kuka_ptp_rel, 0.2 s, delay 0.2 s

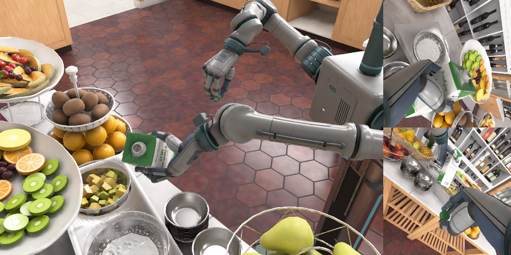R joints 135 58 75 118 76 73 -165, 498 -93 259, 13 5 -99, 87 48 14, 19, tips 15 29 122, 24 62 122, 6 63 122, -8 29 64, -17 31 56. L joints 128 38 57 78 87 42 -32, 758 141 300, 73 -68 -11, -36 -52 78, 60, tips 5 -13 121, 22 -87 123, 5 -89 123, -12 -93 119, -28 -96 102. Torso joints 791. Camera 824 726 833, -22 -75 -62, -96 29 0

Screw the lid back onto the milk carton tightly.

R: PTP_REL {A1 0.04, A2 0.22, A3 0.00, A4 0.13, A5 0.01, A6 0.01, A7 -0.07}
R: GRIP(4.3)
L: PTP_REL {A1 2.40, A2 1.51, A3 -1.60, A4 6.16, A5 -6.97, A6 -3.48, A7 2.63}
L: GRIP(45.5)
